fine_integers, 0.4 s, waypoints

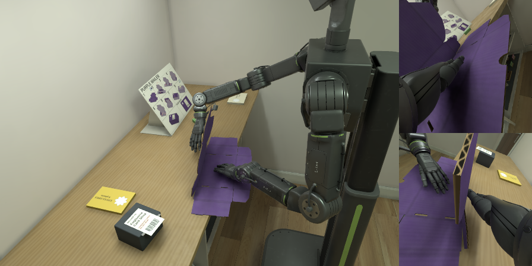R 531 -115 858, -37 -6 -93, 22 96 -15, 20, tips 46 87 62, 22 113 89, 4 127 88, -15 121 82, -34 103 71. L 381 37 774, 20 -16 -97, -76 60 -26, 22, tips 46 -87 63, 22 -117 84, 5 -126 89, -14 -119 86, -33 -103 71. Base. Camera 145 979 1629, 31 -79 -53, -94 -32 -7
53144,-11452,85847,-3518,-27481,1524,2015,4598,8723,6244,2219,11325,8867,356,12672,8810,-1505,12144,8185,-3356,10327,7118,38062,3745,77356,-13119,27041,-3508,2183,4631,-8716,6266,2223,-11720,8403,473,-12597,8883,-1426,-11860,8577,-3311,-10294,7148,0,0,0

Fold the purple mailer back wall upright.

56958,-16104,85095,-2636,-28978,1318,2484,4696,8682,6228,2240,12031,8111,358,12827,8636,-1513,12147,8180,-3365,10273,7155,38403,4551,80679,-11809,28178,-2450,1135,4598,-8744,6292,2193,-11804,8325,832,-10360,10454,-1493,-12009,8337,-3335,-10377,7126,4,-10,3
